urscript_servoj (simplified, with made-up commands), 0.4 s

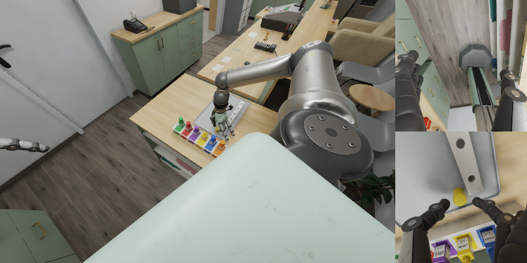R joints 89 71 -118 106 -65 -6 -58, 396 -426 911, -8 0 -100, -100 -2 8, 36, tips 0 -28 145, 23 102 129, 0 26 147, -23 98 133. L joints 144 40 -132 110 -75 35 -121, 491 268 1254, 0 0 -100, 0 -100 0, 126, tips 0 76 145, 23 -74 147, 0 -74 147, -23 -74 147. Torso joints 863. Base. Head -38 57. Camera 109 -44 1576, 43 -33 -84, -62 -79 0
right: servoj([1.5462, 1.2389, -2.0681, 1.8443, -1.1325, -0.1017, -1.0156])
right: rq_move(181)
right: set_thumb([0.000, -0.028, 0.145])
right: set_index([0.023, 0.102, 0.129])
right: set_middle([0.000, 0.026, 0.147])
right: set_ring([-0.023, 0.098, 0.133])
left: servoj([2.5174, 0.7039, -2.3081, 1.9154, -1.3057, 0.6196, -2.1104])
left: rq_move(0)
left: set_thumb([0.000, 0.076, 0.145])
left: set_index([0.023, -0.074, 0.147])
left: set_middle([0.000, -0.074, 0.147])
left: set_ring([-0.023, -0.074, 0.147])
set_torso([0.863])
set_base([0.000, 0.000, 0.0000])
set_head([-0.6631, 0.9943])

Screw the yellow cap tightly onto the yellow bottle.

right: servoj([1.5179, 1.2251, -2.0728, 1.8211, -1.1003, -0.1085, -1.0252])
right: set_middle([0.000, 0.027, 0.147])
right: set_ring([-0.023, 0.103, 0.129])
left: servoj([2.5178, 0.7043, -2.3079, 1.9163, -1.3059, 0.6195, -2.1100])
set_base([0.000, 0.000, -0.0002])
